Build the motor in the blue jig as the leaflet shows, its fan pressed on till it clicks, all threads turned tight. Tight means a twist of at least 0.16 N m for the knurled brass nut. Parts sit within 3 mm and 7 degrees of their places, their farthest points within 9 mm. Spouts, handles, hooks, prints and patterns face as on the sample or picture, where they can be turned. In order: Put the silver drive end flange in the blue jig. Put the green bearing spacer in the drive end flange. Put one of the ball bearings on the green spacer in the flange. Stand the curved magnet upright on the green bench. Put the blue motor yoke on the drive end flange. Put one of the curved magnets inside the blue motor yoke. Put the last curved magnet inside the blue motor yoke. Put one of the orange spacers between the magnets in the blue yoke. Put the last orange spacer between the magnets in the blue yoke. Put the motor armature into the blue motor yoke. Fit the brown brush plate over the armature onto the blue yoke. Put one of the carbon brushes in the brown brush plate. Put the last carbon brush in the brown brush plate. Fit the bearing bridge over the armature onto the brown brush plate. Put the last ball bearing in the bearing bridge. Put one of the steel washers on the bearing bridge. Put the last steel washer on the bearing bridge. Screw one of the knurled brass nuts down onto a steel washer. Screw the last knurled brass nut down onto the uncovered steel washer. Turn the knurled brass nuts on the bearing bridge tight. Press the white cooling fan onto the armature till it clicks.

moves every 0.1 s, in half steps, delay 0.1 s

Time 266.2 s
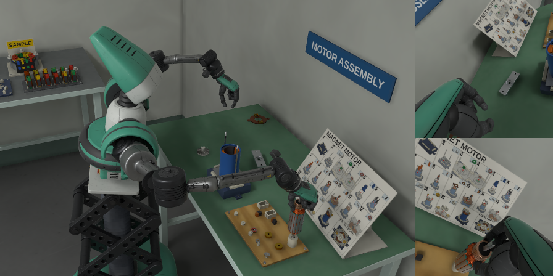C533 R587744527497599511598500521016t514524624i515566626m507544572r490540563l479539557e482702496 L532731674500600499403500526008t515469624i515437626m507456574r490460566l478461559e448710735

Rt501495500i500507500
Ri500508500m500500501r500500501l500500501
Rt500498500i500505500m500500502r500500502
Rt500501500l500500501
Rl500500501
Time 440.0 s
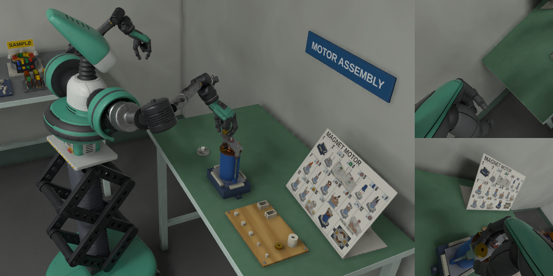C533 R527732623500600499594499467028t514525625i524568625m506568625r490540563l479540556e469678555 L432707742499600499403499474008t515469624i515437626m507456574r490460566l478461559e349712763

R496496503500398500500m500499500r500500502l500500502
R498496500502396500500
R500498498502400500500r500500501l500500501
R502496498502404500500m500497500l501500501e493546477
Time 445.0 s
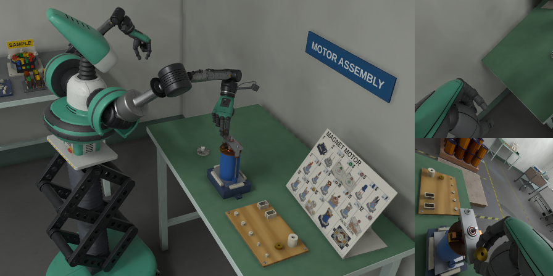C533 R528732623501600499473499404019t513525624i524558625m506560626r490543556l478542551e479663588 L432707742499600499403499474008t515469624i515437626m507456574r490460566l478461559e349712763

Rt500499500i500503500m500503500
Rt500499500i500503500m500503500
Rt501498499i500507500m500507500r500498502l500499501
Ri500506500r500499504l500498505
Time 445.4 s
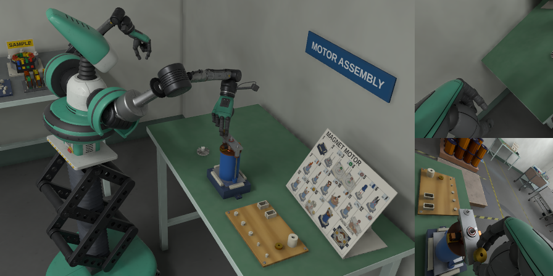C533 R528732623501600499473499404024t513522625i523561625m507563626r490543556l478542551e479662588 L432707742499600499403499474008t515469624i515437626m507456574r490460566l478461559e349712763

Rt502500500l500499504
Rt501502500r500499506l501498504
R500498500500488500500t501503500i500501500l501499504
R499498504500462500500r500499505l501499504
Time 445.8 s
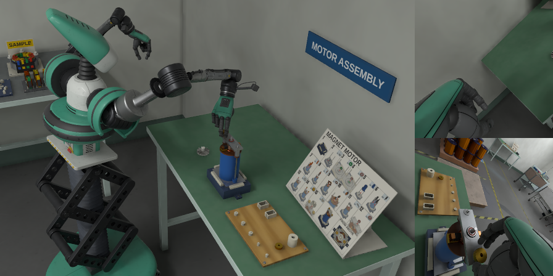C533 R528732623500600499473499404031t515522624i523567625m507568626r490541561l478540555e479662588 L432707742499600499403499474008t515469624i515437626m507456574r490460566l478461559e349712763

R497498507502434500500t500503500r500500502
R496498503502408500500r500500502
R498500500500390500500
R498500500500384500500
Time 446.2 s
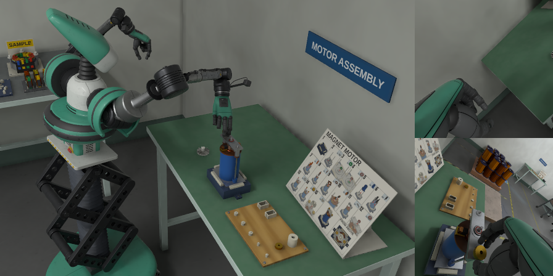C533 R528731623501600499518499402028t515525624i523568625m506569626r490540566l479539559e476662581 L432707742499600499403499474008t515469624i515437626m507456574r490460566l478461559e349712763

R498500502502386500500e464544397
R499500504502388500500
R499500506500388500500e451556408
R499500506500388500500e440540424
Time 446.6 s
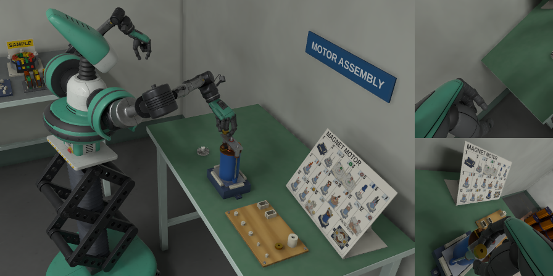C533 R528731623500600499586499448028t515525624i523568625m506569626r490540566l479539559e468671560 L431707742499600499403499474008t515469624i515437626m507456574r490460566l478461559e349712763

R498498502500392498500
R498496502502398498500
R500496500500402500500
R502496500500404500500m500499499
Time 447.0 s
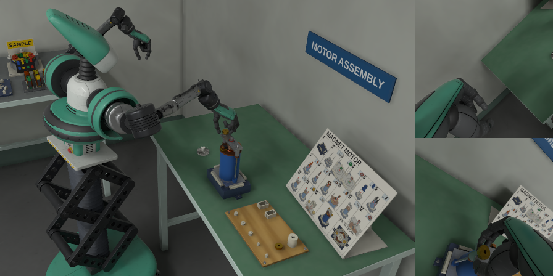C533 R527732623501600499597500525028t515525624i523568625m506569626r490540566l479539559e457679546 L431707742499600499403499474008t515469624i515437626m507456574r490460566l478461559e349712764

R502498500500404498500e512568479
R502498500500400498500e539594490
R502498500500392500500
R502498500498384500500
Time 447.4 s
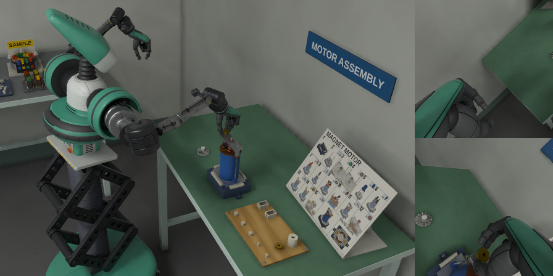C533 R528732623501600499557501582028t515525624i523568625m506568625r490540566l479539559e459693542 L431707742499600499403499474008t515469624i515437626m507456574r490460566l478461559e349712763

R502498500498384500500t500501500
R502498502500384500500
R504500499500384500500
R502500500498404500500t499504499
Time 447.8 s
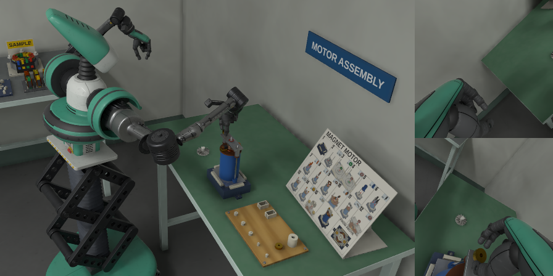C533 R528732623501600499475501597030t516523625i523568625m506568625r490540566l479539559e475705552 L431707742499600499403499474008t515469624i515437626m507456574r490460566l478461559e349712763

R500500500496450501500
Rt499504499
Rt499504500
R497498496500500500500t499504500
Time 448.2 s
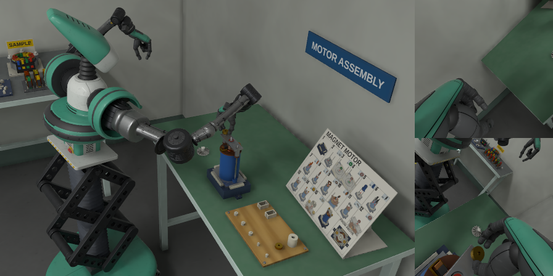C533 R528732623501600499437501577029t515524624i523568625m506568625r490540566l479539559e484711562 L432707742499600499403499474008t515469624i515437626m507456574r490460566l478461559e349712763

hold
Rt500505499
hold
hold
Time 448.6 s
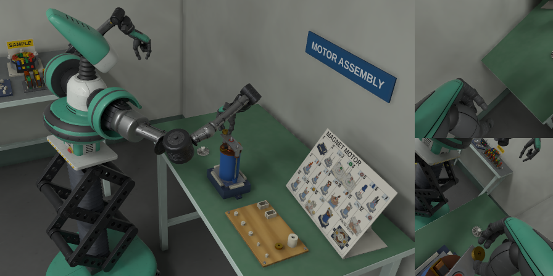C533 R528732623501600499437501577028t514525625i523568625m506568625r490540566l479539559e484711562 L432707742499600499403499474008t515469624i515437626m507456574r490460566l478461559e349712763

hold
R501502496500502500500t501503499i500498500m500498500e498508498
R503502493498512502500t501501500i500496500m500496500e495504493
R501502494498550502500i500496500m500496500
R500500498500588500500t501499500i500496500m500496500
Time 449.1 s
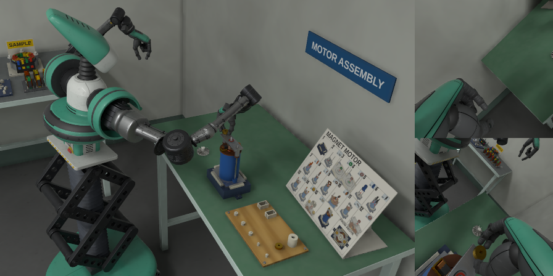C533 R528732622500600499439501580024t514527624i523566625m506566625r490540566l479539559e484712561 L432707742499600499403499474008t515469624i515437626m507456574r490460566l478461559e349712763

R496498499500608498500i500496500m500496500
R496498499500614498500i500501500m500496500e409430430
R498500498502614498500t500502500i500499500m500499500
R502500500502612500500t501509499i499496499m499496498r500500498l500501499
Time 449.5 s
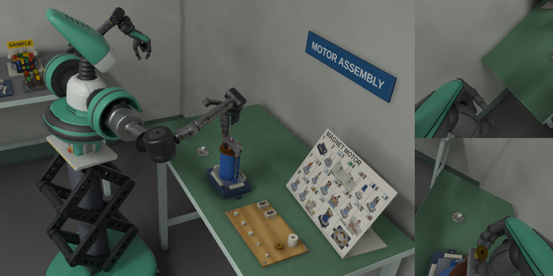C533 R528732622500600497507503600022t515526624i524563625m507563626r490540566l479539559e468699547 L431707742499600499403499474008t515469624i515437626m507456574r490460566l478461559e349712763

R500502498500608500500t501515497i499492498m499493497r500500497l500500497
R500500498500602498500t501516495i499492497m500492496l501500497
R500500498500598498500t501516495i499491497m500490496r500500497l501501497
R500502498500598498500r500500497l501501498e499442525
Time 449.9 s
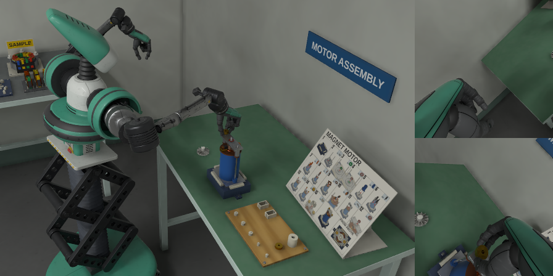C533 R528732622499600498576502565017t515530624i524562625m506563625r491540564l479539557e456687543 L432707742499600499403499474008t515469624i515437626m507456574r490460566l478461559e349712763

R500502498500602498500l500500498
R499502496498608500500r499500497l500500498e548466548
R501500494498612500500e563470561
R500500492498612500500r500501497l500501498e562458576
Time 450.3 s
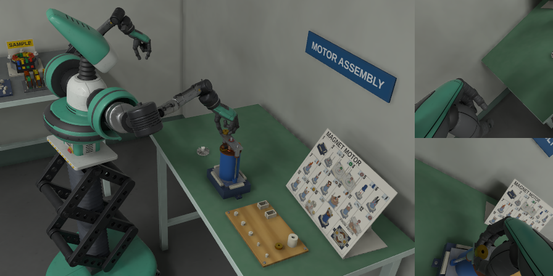C533 R528732622500600499600500496017t515530624i524562625m506563625r490540560l479540554e460677550 L431707742499600499403499474008t515469624i515437626m507456574r490460566l478461559e349712764

R500500492498612500500e550444590
R500500492498612500500e542442602
R500500492498614500500t498517495m500494497r500501498l500501499
R500500492498614500500
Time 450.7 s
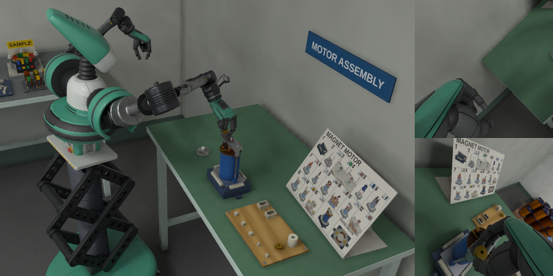C533 R528732623500600499565499424017t517528624i524561625m506560625r490541558l479541552e472667568 L431707742499600499403499474008t515469624i515437626m507456574r490460566l478461559e349712763

R500498492498614500500
R500498492498614500500i499494498m499495498r499502499
R500498492498596500500
R500498492498554502500
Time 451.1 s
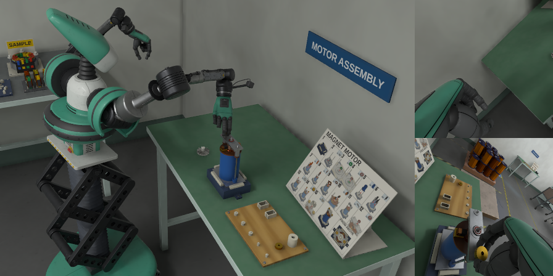C533 R528732623501600499488499401017t514527624i524559625m506561625r490542556l478541551e479663586 L432707742499600499403499474008t515469624i515437626m507456574r490460566l478461559e349712763

R498498492500518502500
Rt504518495m500493498
hold
Rt502511497i499497499m500496498
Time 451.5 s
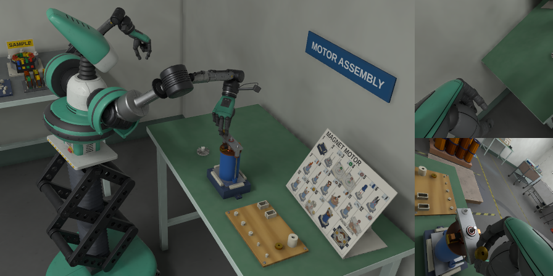C533 R528732623500600498465499406017t513527624i524559624m506561625r490543556l478541551e481664589 L432707742499600499403499474008t515469624i515437626m507456574r490460566l478461559e349712763

Rt499502500i500499500m500500499
R501498494t499500500i500501500m500501500
Rt499500500i500502500m500502500
Rt499500499i500503500m500503500
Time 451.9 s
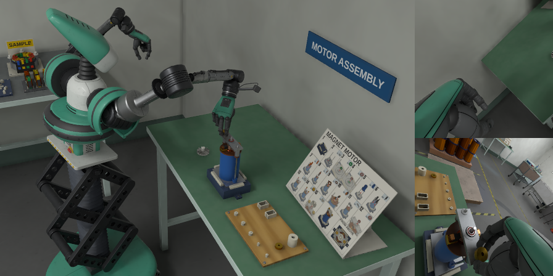C533 R528732623500600498465498406020t514525625i524559625m506561625r490543556l478541551e481664589 L432707742499600499403499474008t515469624i515437626m507456574r490460566l478461559e349712763

Rt499499499i500503500m500504500
Ri500503500
hold
R500498500500490500500
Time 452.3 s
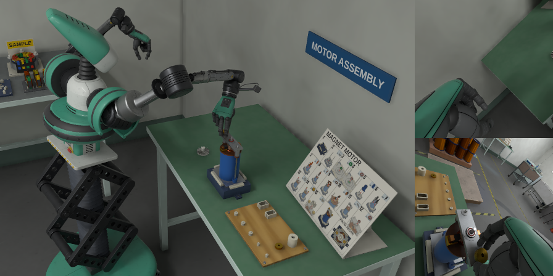C533 R528732623500600498465499406026t513522624i524563624m506565625r490543556l478541551e481664589 L432707742499600499403499474008t515469624i515437626m507456574r490460566l478461559e349712763

R496496503502466498500
R494496503502438498500t500501500
R496498501502412498500t501501500i500502500m500502500r500499502l500499502
R498500500502396500500t501502500i500503500r500498504
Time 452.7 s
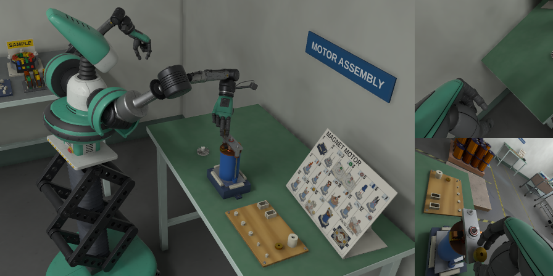C533 R528731623501600499489499401027t513523624i524564625m506565625r490543556l478541551e479663585 L432707742499600499403499474008t515469624i515437626m507456574r490460566l478461559e349712763

R498500500500392500500t502502500m500502500r500499503l501498505
R498500502500392498500i500502501r500499506l500499504
R498500502500392500500l500500502e465548403
R499500504500392500500r500499505l500500502
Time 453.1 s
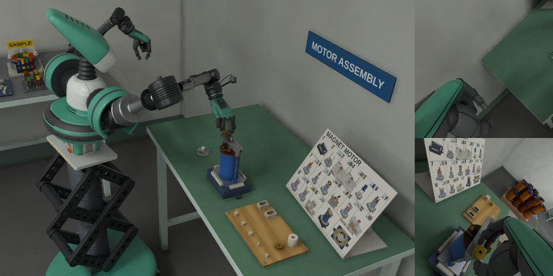C533 R528731623501600499562499422028t514525624i524567625m506568625r490541561l478539556e472667568 L431707742499600499403499474008t515469624i515437626m507456574r490460566l478461559e349712763

R499500506500394498500r500500502e451552416
R499500506500394498500r500500502l501500502e438532431
R498498502500394498500l501500502
R498496500500394500500
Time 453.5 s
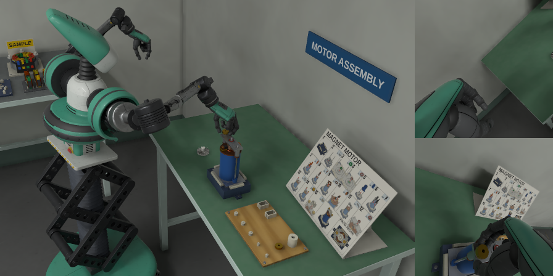C533 R528732623501600499599499489028t515525624i524568626m506568625r490541565l478539558e462677550 L432707742499600499403499474008t515469624i515437626m507456574r490460566l478461559e349712763

R500496498500398500500
R502496498500404498500m501500500
R504496499500404498500e519572484
R502498500500398498500
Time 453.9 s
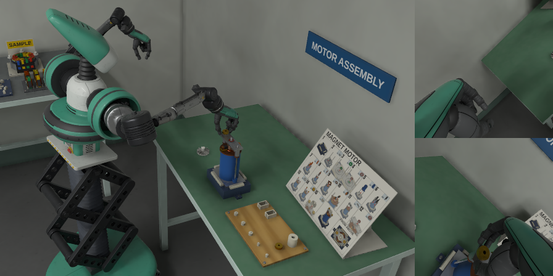C533 R527732623501600499580500560028t515525624i524568626m506568625r490541566l479539559e455684543 L431707742499600499403499474008t515469624i515437626m507456574r490460566l478461559e349712764

R502500502500392500500
R502498500498392498500
R500498500498392498500t500501501
R502498500498390500500
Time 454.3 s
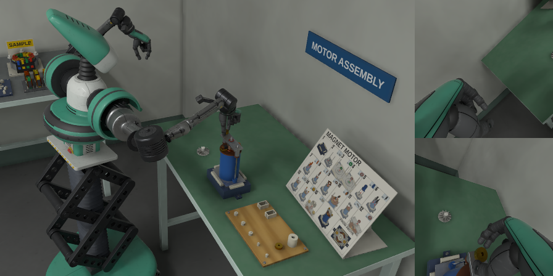C533 R528732622501600499516501599028t515525624i524568626m507568625r490541566l479539559e465699545 L432707742499600499403499474008t515469624i515437626m507456574r490460566l478461559e349712764

R502500498498390500500
R502500498498394498500
R502500498498428498500t500502499e549528562
R500500500496470501500t500502499
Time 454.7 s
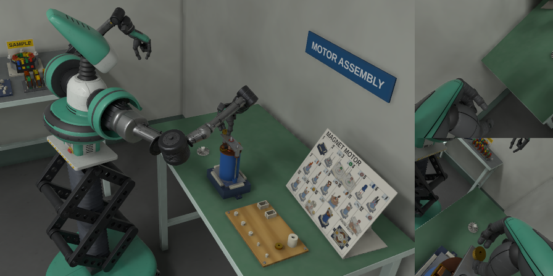C533 R528732622502600500440501580028t515525625i524568626m507568625r490541566l479539559e483711560 L432707742499600499403499474008t515469624i515437626m507456574r490460566l478461559e349712764

hold
R497500496
hold
R500500500500500500500
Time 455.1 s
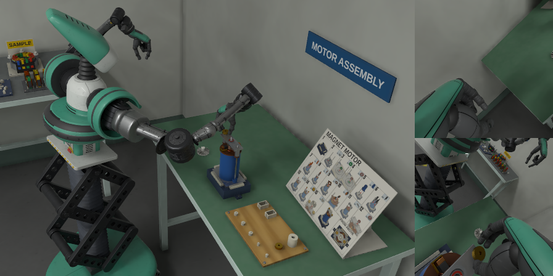C533 R528732622501600499430501572027t515525624i524568626m507568625r490541566l479539559e485712564 L431707742499600499403499474008t515469624i515437626m507456574r490460566l478461559e349712763

R500500500t501500500i500495500m500496500
R501500496500502502500m500495500
R501502494498522502500i500494500m500495500
R502502498498566502500i500494500m500495500
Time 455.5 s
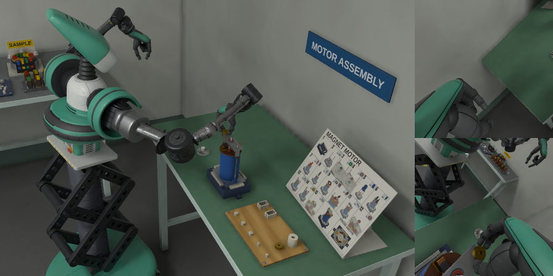C533 R528732622501600499430501572024t515525624i524564626m507565625r490541566l479539559e485712563 L432707742499600499403499474008t515469624i515437626m507456574r490460566l478461559e349712763

R500502498500602500500i500499499m500495500
R498500498500616498500t500503500i499497499m499499500
R498500498500616500500t500509498i499495498m499497498r500500498l500500499e411434432
R500500498502616500500t501515496i499492497m499493496r500500497l500500497
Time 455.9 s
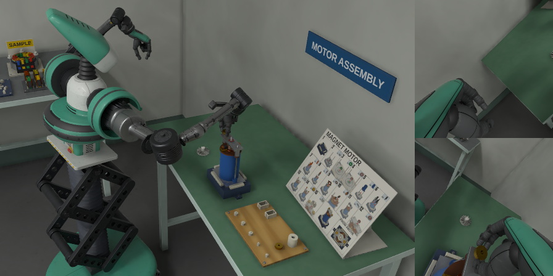C533 R528732622500600498487502599021t516526624i524562625m507562626r490541566l479539559e472703550 L431707742499600499403499474008t515469624i515437626m507456574r490460566l478461559e349712763

R500500500502612498500t502515496i499491497m500492496l501500497e428446465
R500500500502606498500t502515496i498491497m500491496r500500497
R500500500502600500500r500500497l501501498
R498500498500598500500l500500498
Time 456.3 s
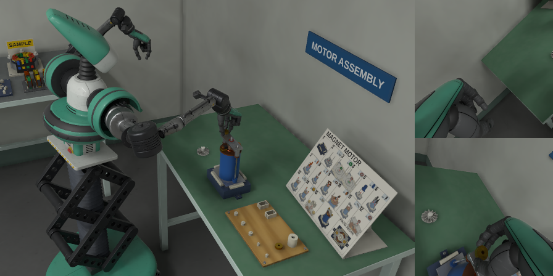C533 R528732622500600498563501577017t515529624i524561625m506562625r490540563l479539556e458691542 L432707742499600499403499474008t515469624i515437626m507456574r490460566l478461559e349712764

R498500498498598500500r500500497l500500498
R498500498498598498500l500500498
R498500498498596498500e561518529
R500500498500592498500i498490497r500501497l500501498
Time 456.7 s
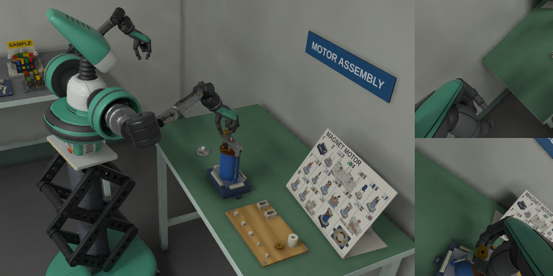C533 R528732622500600499599501517017t515529624i524561625m506562625r490540559l479540554e460685545 L432707742499600499403499474008t515469624i515437626m507456574r490460566l478461559e349712764

R499500496500576500500e575558540
R498500492500560500500e548522536
R498500492498550500500e519458533
R499500494498546500500t499515496m499493498r500501499l500501499e503418538
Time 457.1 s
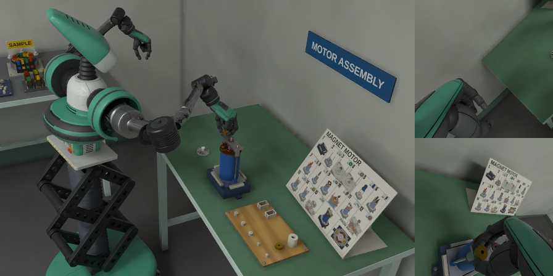C533 R528732622500600500593500462017t517529624i524561625m506561625r490541557l478541552e473693552 L432707742499600499403499474008t515469624i515437626m507456574r490460566l478461559e349712763

R499500494498544500500
R498500492498558500500
R500500492498586502500e514418583
R500500492498608502500t498516495i499491497m500496498r499501500e514414605
